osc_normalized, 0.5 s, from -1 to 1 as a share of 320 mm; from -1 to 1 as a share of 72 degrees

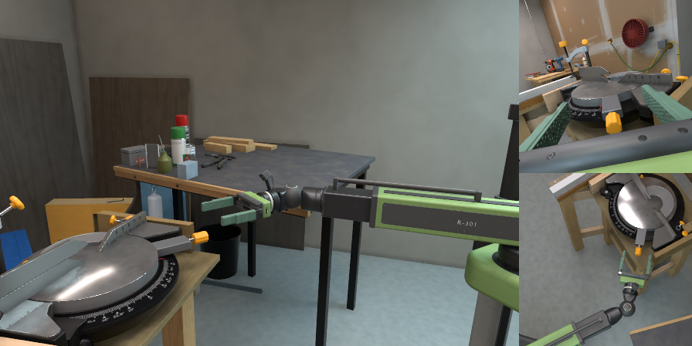R 735 -445 932, 100 8 0, 8 -100 0, 110. Camera 1075 442 1300, -45 -85 -26, -88 47 1

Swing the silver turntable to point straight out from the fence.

[-0.001, 0.000, -0.023, 0.000, 0.000, 0.000, -1.00]
